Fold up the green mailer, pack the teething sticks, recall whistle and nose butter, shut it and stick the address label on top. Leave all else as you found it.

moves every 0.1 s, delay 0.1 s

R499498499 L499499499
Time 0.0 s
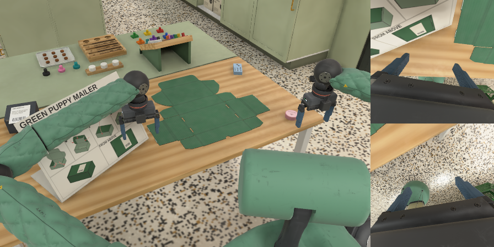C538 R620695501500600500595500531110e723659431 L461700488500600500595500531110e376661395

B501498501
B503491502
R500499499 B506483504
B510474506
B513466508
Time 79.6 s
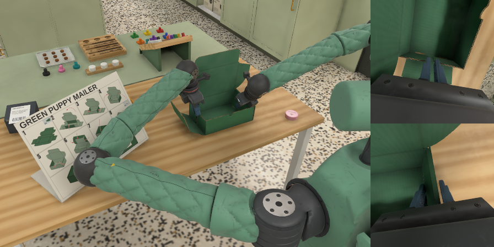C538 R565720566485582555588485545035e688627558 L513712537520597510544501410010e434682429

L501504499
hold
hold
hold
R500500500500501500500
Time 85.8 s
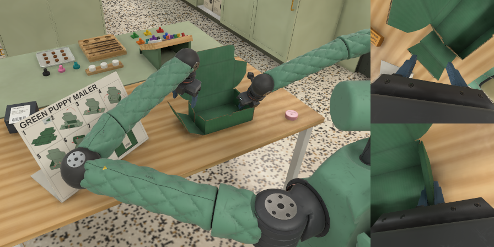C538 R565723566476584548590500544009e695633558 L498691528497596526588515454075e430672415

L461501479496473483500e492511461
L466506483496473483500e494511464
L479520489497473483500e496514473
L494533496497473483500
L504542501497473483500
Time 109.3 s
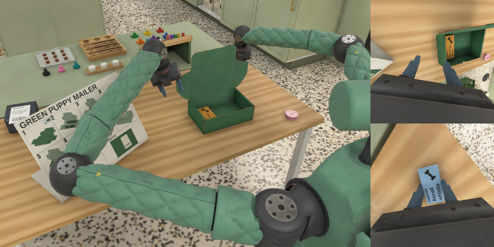C538 R571724656502598517600500493043e667649566 L487683534530592526595468505058e428666407

R502462498 L480503547505512491500
R501474498 L496514544505513490500e511520540
R501491499 L511523534506512491500
L513519521504508494500
hold
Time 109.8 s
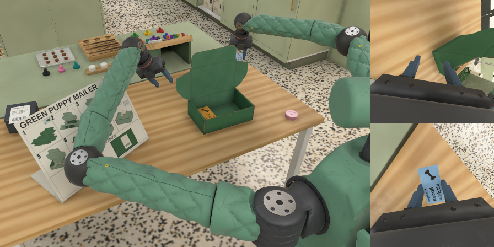C538 R570709656501598517600500493043e667641564 L480687556552582524585452479058e432675422

L502497500
hold
L502498499
hold
R502500500 L502499500
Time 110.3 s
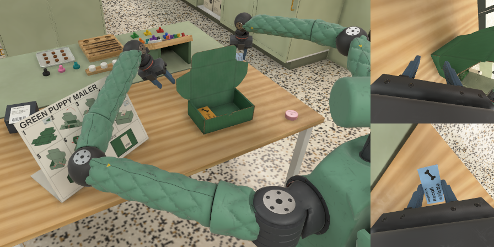C538 R571709656501598517600500493043e668641564 L482690558554581524584451477058e433677424

L502499500
hold
L502498500
hold
hold
R506480487500498500500 Le503508508
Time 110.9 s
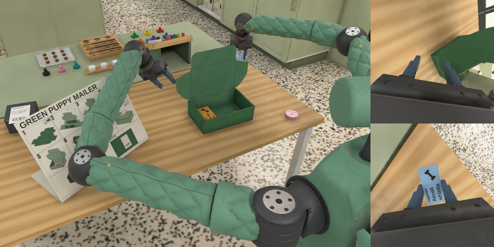C538 R571710656501598517600500493043e668642564 L482690559554581524584451477058e433677425

R512464473500495500500
R517464460500494501500
R520477453500494501500
R521491449499494500500e536492493
R521497448499494500500
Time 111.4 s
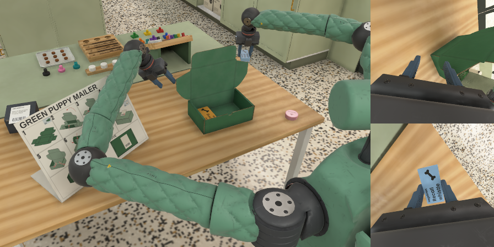C538 R576698641499598519600500501043e684635561 L482689558554581524584451477058e433678425

R521499448499494500500
R521499448499494500500
R521499446499494499500e530499492
R521499446499495499500e528498491
R521498446499494500500e528499490
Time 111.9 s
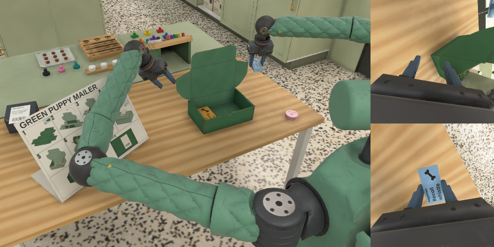C538 R587698614498598518599500512043e706631555 L482690559554581524584451477058e433678425

R522499447499494500500
R521499448499494500500
R517499448499494500500e521503492
R502499451499494500500
R484499454499493499500
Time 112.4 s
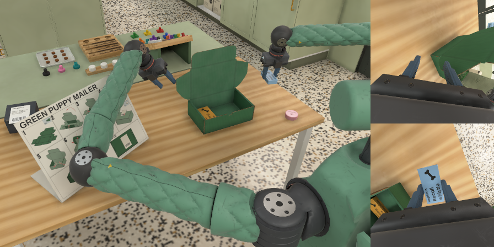C538 R597698586495598518597500523043e723631548 L483690559554581524584451477058e433678425

R465499465500493499500e465492512
R452499475500494500500e452489515
R448498480500494500500e446489515
R448498480500494500500e445492514
R448498479500494501500e444494512
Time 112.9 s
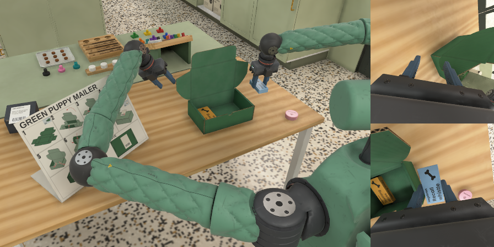C538 R579698569495598517594499534043e707625552 L482690559554581523584451477058e433678425

R450501480500495501500e446499511
R457515483500495501500e451506511
R469531489500496501500e461515512
R484544494e473521512
R496550497e482526512
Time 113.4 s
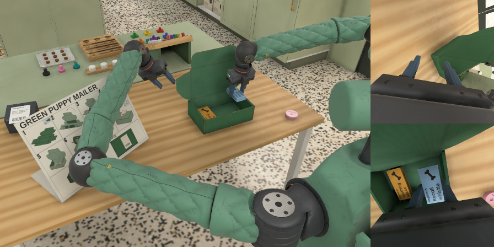C538 R555704560493598516590500543043e683624557 L482690559554581524584451477058e433678425

R502544499e489524510
R502534500500500500516
R502520500
R501506499
hold
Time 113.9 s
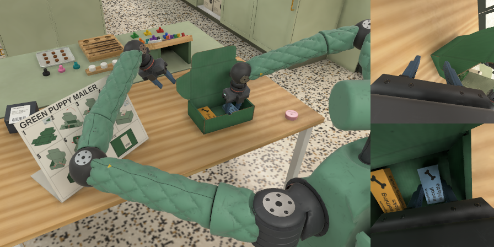C538 R554725560493598516590500543051e678633561 L482690559554581524584451477058e433678425

R501499500
hold
hold
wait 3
R501498499
R501497499
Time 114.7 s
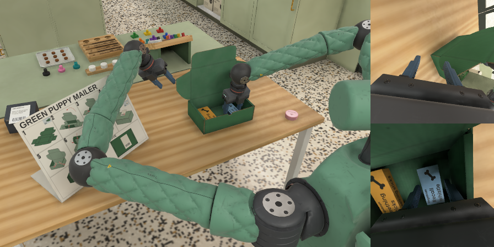C538 R553726560493598516590500543059e678633561 L482690559554581524584451477058e433678425

hold
hold
hold
R501477500
R502455500e504485494
R503444499e505480492
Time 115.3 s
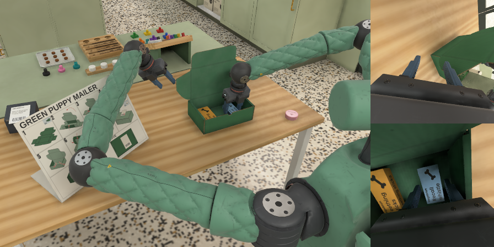C538 R553722560493599516590500543059e679632560 L482690559554581524584451477058e433678425

R507447498500502500500e507482492
R520459498498507500500e518488493
R536474497497512500509e530496494
R548488496496515500500e538501494
R553497495496517500518e542505493
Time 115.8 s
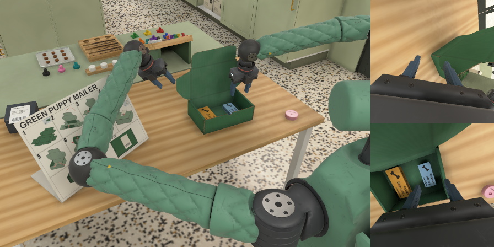C538 R561699559494599514594501535059e690622555 L482690559554581524584451477058e433678425

R553502495496518500500e542509493
R554504494496519499510e544512492
R553504494495518499500e543512490
R553504495495518499509e544513488
R554503495496518500500e546516486
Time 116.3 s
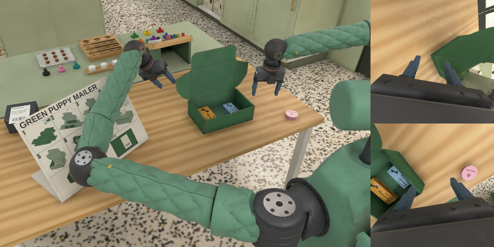C538 R589700557498600508600502503087e715625549 L482690559554581524584451477058e433678425

R553503494496518500500e545518484
R554503494496518499500e546520482
R550503494496517499500e541520482
R531501496497510499500e523512490
R512500498
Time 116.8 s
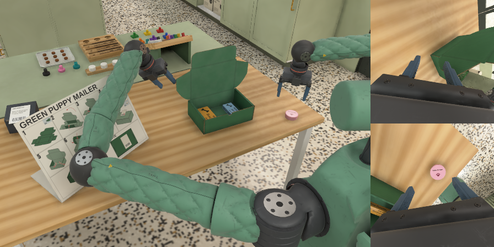C538 R617702554499600501595501470096e742635539 L483690559554581524584451477058e433678425

hold
R498499499500500500500
hold
R500501499500500500491
R500516499
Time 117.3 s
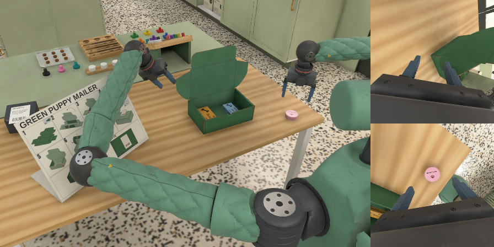C538 R620703554500600500594500467096e745636537 L482690559554581523584451477058e433678425

R499533499500500500482
R500543498e490514511
R500542499e491511510
R500533499501500500500
R500524498
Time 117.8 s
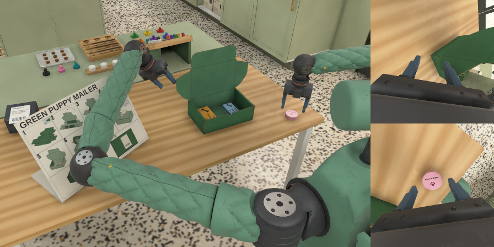C538 R619719554500600499594500467078e743641540 L483690559554581523584451477058e433678425

R500512498
R500504499
hold
R500498499500500500460
R500498499500500500460
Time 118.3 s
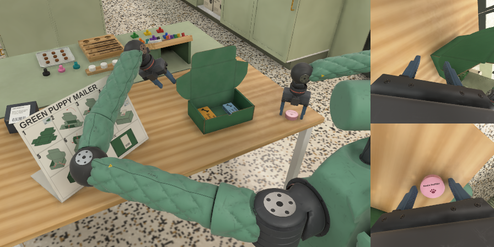C538 R619727553500600500594500467078e742644542 L483690559554581524584451477058e433678425

R501499499500500500460
hold
R500499499500500500460
R500499499500500500490
R500496499500500500490
R500483499500500500490
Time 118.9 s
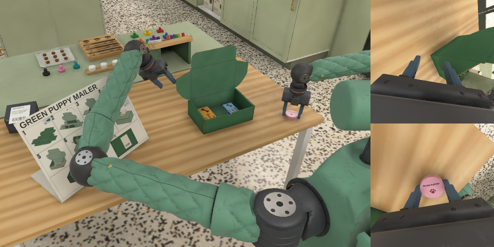C538 R619726553500600500594500467054e742644542 L483690559554581524584451477058e433678425

R500468499e500488497
R500460499e499485496
R500462499e499487497 L500498498
R500476499
R500490499
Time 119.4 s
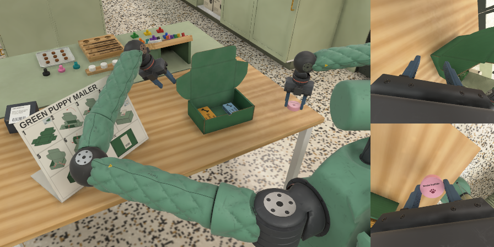C538 R619712553500600500594500467054e744639539 L483690559554581524584451477058e433678425

hold
hold
hold
hold
hold
R499499499
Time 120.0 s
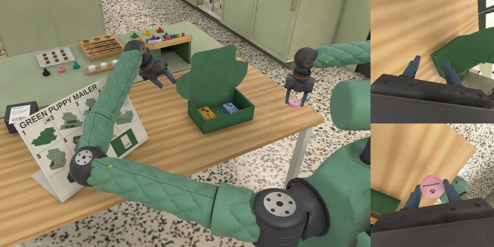C538 R619710553500600500594500467054e744638539 L483690559554581524584451477058e433678425

hold
hold
hold
R489480498500506500500
R475464497500512500500
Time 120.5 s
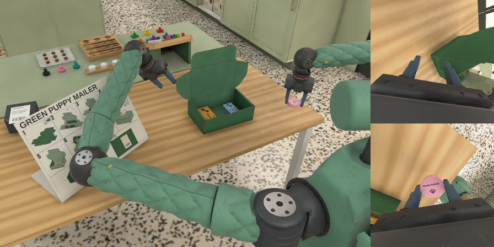C538 R619710553500600500594500466054e744638539 L483690559554581524584451477058e433678425

R461465497501515500500e458470514
R454479497501515500500e451471516
R449489497500515500500e445474518
R448496497500515501500e443481518
R449498497500514501500e443485517
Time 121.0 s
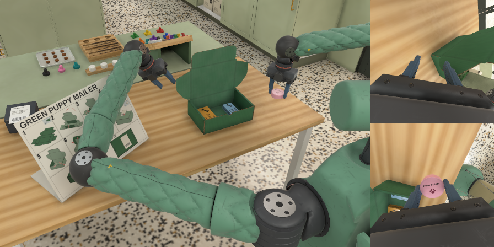C538 R596697552501600500581500442054e724624545 L482690559554581523584451477058e433678425

R450499496500514501500e443488515
R449498496500514501500e441488512
R448499497501514501500e441490510
R448499497501514500500e441491508
R448499497500514501500e440494507
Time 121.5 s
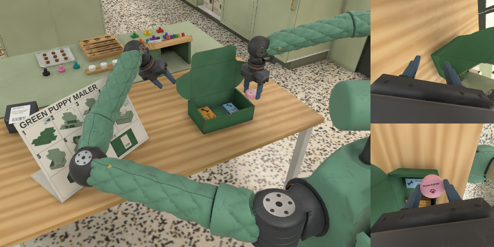C538 R568697551500600500563500423054e695615550 L482690559554581524584451477058e433678425

R449499497500514501500e443497505
R452503498500513501500e444501504
R464519498501510501500e454509505
R475535498500507501500e462517509
R489546499e473524512
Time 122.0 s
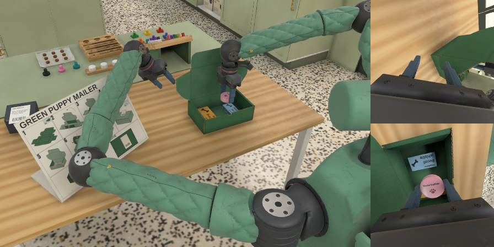C538 R544703550500600500545500411054e668612552 L482690559554581524584451477058e433678425

R498548500e481526512
R502542500
R502532499501500500516
R502518499
R501506499
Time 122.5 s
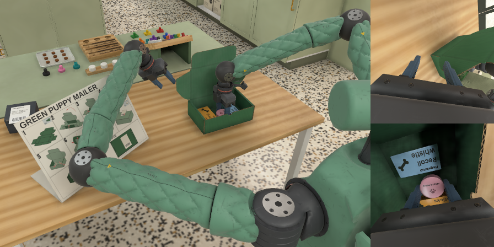C538 R542725550500600500543500410057e660621556 L482690559554581524584451477058e433678425

hold
hold
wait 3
R502498501
hold
hold
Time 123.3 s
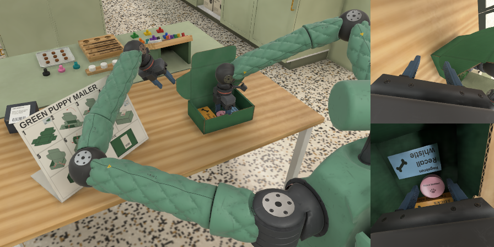C538 R542726550500600501543500410070e659622556 L482690559554581524584451477058e433678425

hold
R501477499
R501456499e504486494
R501444499e507482492
R504447499499500501500e509486493
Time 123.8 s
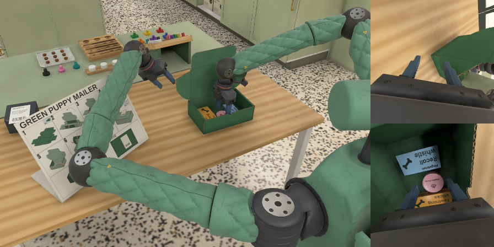C538 R542717550500600501543501410070e662618555 L482690559554581523584451477058e433678425

R512454504497501504500e523495498
R522460510496501508494e539503502
R533468514494500512500e555515505
R540475516492500514492e564524505
R541480517492500515500e564530503
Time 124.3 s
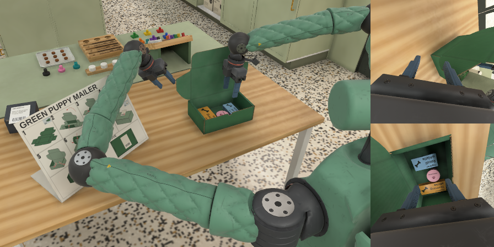C538 R550694553489599495543500410064e681614552 L482690559554581524584451477058e433678425

R541479517492500515494e561533501
R539477519492500516500e560534498
R536475520492500516494
R528469524491500516500
R517464528491500516500
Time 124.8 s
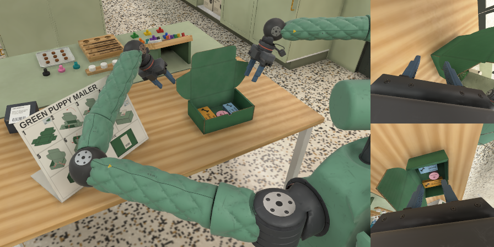C538 R571682564461590481543499410045e717630551 L482690559554581524584451477058e433678425

R504467535491500517500e510525504
R493474539491500518500e497524509
R480490537491501516500e482525516
R470503530493501514500e474525519
R465518510496500508500e471520518
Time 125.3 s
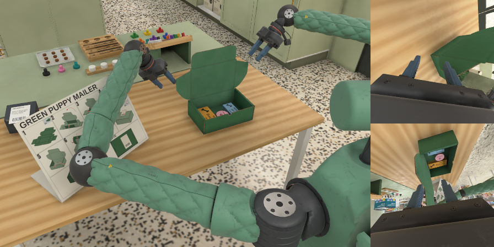C538 R572669582437570468543497410045e723642552 L483690559554581524584451477058e433678425

R463529491e469514516
R463532481500500501500e470511514
R466531480e470511513
R479519488
R493506496
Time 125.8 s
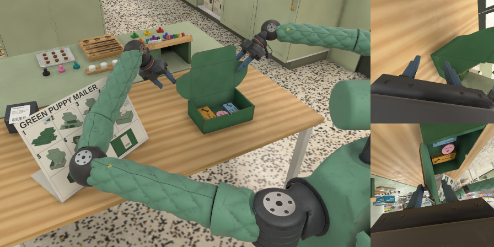C538 R553683580432564465543497410045e711649559 L483690559554581524584451477058e433678425

R501499499
hold
hold
hold
R500499499
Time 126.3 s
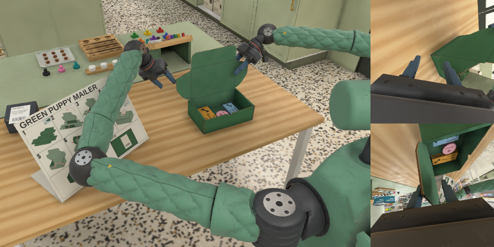C538 R551685579432564465543497410045e710649559 L482690559554581524584451477058e433678425

R500499499
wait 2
R501498498501500500467
R501498498501500500460 L501498498
R501498499501500500460 L502498493
R500498499500500501469 L503498488501501500500
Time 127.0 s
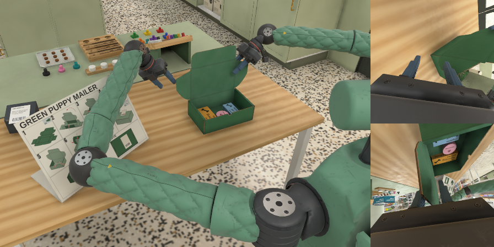C538 R551685579432564466543498410020e710649559 L483690558554581524584451477058e433678425

L503498486
L505497486
R501499499500500500500 L506497487
L508498488
L509498488
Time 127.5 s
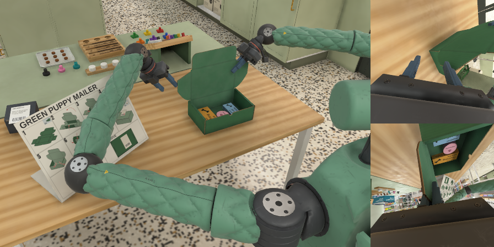C538 R551685579431564466544498410003e710649559 L485690552554581524584451476058e431679420

L512498487
L514499488501500497500e499505496
L517500489503500494500e498506493
Re494506503 L520500491504500493500e499511494
L522500492503500492500e500516498
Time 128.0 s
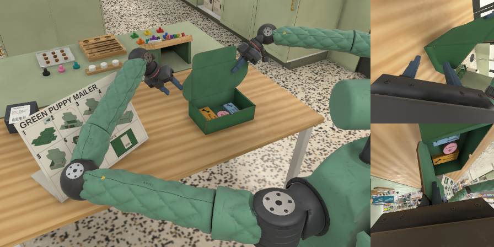C538 R551685579432564465544498410003e710649559 L491690546558577526581448474058e429680414

L523500496503500492500e501514501
R500499499 L521501499505501493500e501515501
L519499504513509497500e503516508
L516498510520517502500e505517515
Re494499502 L515495513524521506500e506516521
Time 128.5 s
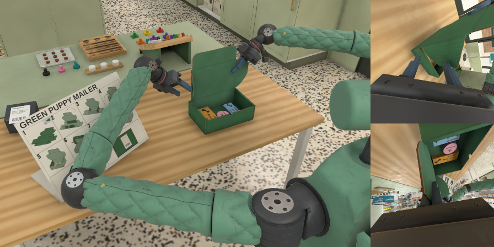C538 R551685579431564466544499410003e710650559 L502690546567567531573445459058e429686412

L514494514524522508500e508514523
L514493513524522509500e509510526
L515492513523521510492
L516491512522520510500
L517492511519517509483
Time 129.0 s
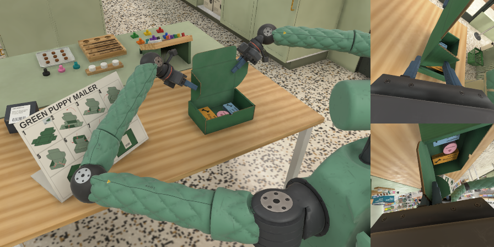C538 R551685579432564465544498410003e710649559 L508687553570564532554482417050e432692421

L515494510512510506500
L513496510505504502486
L510498509
L509499509500500500486
L506499509
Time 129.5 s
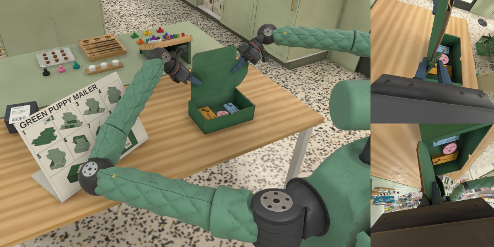C538 R551685579432564465544498410003e710649559 L515686559570564531542498409017e435693429

L504499508500499500488
hold
R499499498500501500532
hold
hold
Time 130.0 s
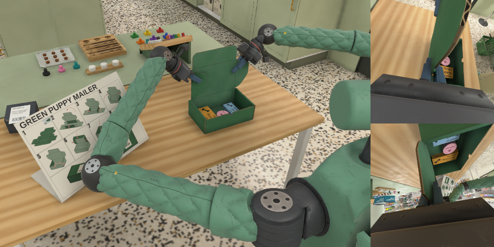C538 R551685579431564466543498410019e710649559 L516686561569565531542498409008e437693433

R500498499 L501498500
R503496500500500500506
R516484506
R530471514500500500506
R538464519499502499500
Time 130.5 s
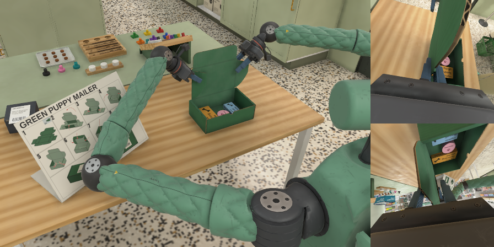C538 R555681581431564466543498410047e712648558 L516686562570565532543498410007e437693433

R537468520496506496506e514490492
R526483520490514490500
R513499519485521484505
R506508519482525481500
R504511517482526481500
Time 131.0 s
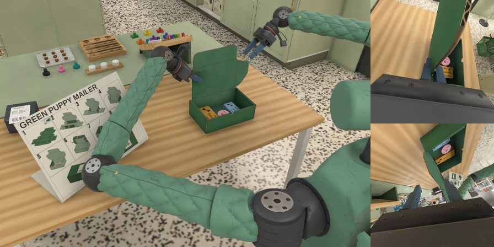C538 R569672592435570470519477405058e719642554 L516686562569565532543498410007e437693433

R504513516482527481500e477478502
R504517515483525481500
R503529511487519486500
R502541506492512491500
R502529503497506496500
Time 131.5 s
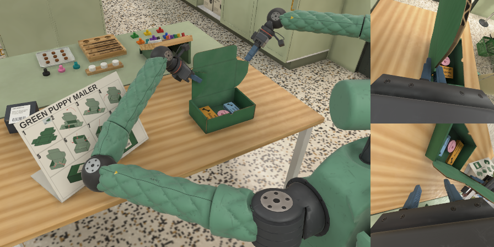C538 R571685600446580473469452418058e712632553 L516686562569565532543498410007e437693433

R501509500
hold
hold
hold
hold
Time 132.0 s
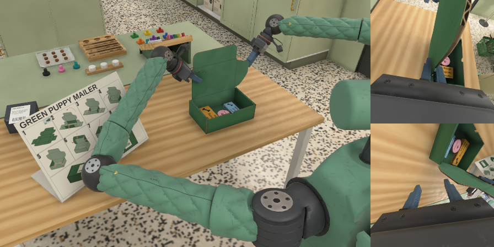C538 R571690601447581474466451420058e712634554 L516686562569565532543498410007e437693433

L499498499
L498498498
hold
hold
hold
R503498499501498500500 L500498499
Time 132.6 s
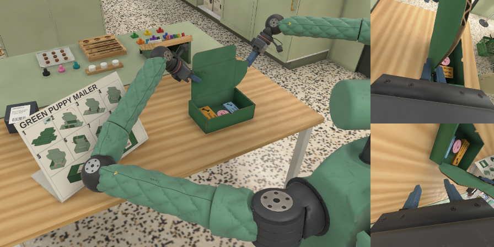C538 R571690601447581474466451420058e712634554 L516686561569565532543498410007e437693432

R505497499502496501500
R506497495e498502501
R507498490
R506498487500499500500
R506499487
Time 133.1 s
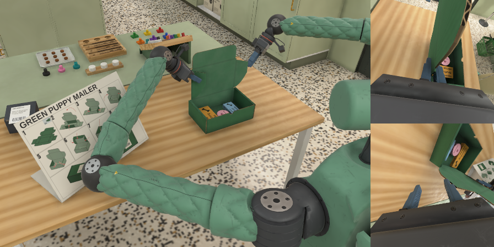C538 R573689599447581473469453418057e714634553 L516686562569565532543498410007e437693432

R504499485
R503499483
R501499481499500503500
R499500480497500505500
R496501478496500507500
